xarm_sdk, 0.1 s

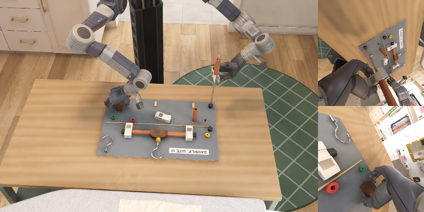R 388 -331 30, -30 5 -95, -16 -99 0, 56, tips 15 11 124, 24 82 125, 6 82 125, -10 40 66, -21 39 60. L 501 91 215, -20 -98 -2, -4 -1 100, 24, tips 15 -27 124, 23 -65 125, 6 -65 125, -10 -43 56, -22 -41 51. Base. Camera 1444 -514 1266, -61 22 -76, 34 94 0
right.set_servo_cartesian([388.3, -330.8, 30.3, -179.8, 17.6, -9.0])
right.set_gripper_position(496)
right.move_thumb(14.9, 11.2, 124.2)
right.move_index(23.9, 82.3, 125.0)
right.move_middle(6.2, 82.3, 125.0)
right.move_ring(-9.7, 40.1, 66.4)
right.move_little(-20.9, 39.2, 59.7)
left.set_servo_cartesian([501.3, 91.4, 214.7, 91.3, -2.2, -11.7])
left.set_gripper_position(209)
left.move_thumb(14.6, -26.6, 124.0)
left.move_index(23.4, -65.1, 125.1)
left.move_middle(5.9, -65.4, 124.9)
left.move_ring(-9.7, -43.0, 56.2)
left.move_little(-21.8, -41.5, 50.7)
base.move(0.0, 0.0, 0.0)

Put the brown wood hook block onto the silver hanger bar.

right.set_servo_cartesian([387.7, -330.9, 28.5, -179.8, 17.6, -9.0])
right.move_thumb(15.2, 11.7, 124.1)
right.move_index(23.8, 82.5, 125.0)
right.move_little(-20.6, 39.2, 59.9)
left.set_servo_cartesian([501.1, 91.5, 214.8, 91.3, -2.2, -11.7])
left.set_gripper_position(81)
left.move_thumb(16.2, -49.9, 116.9)
left.move_index(22.5, -53.7, 121.2)
left.move_middle(5.5, -52.5, 119.2)
left.move_ring(-9.8, -43.2, 56.1)
left.move_little(-21.2, -41.0, 51.5)
base.move(0.2, 0.1, 0.0)
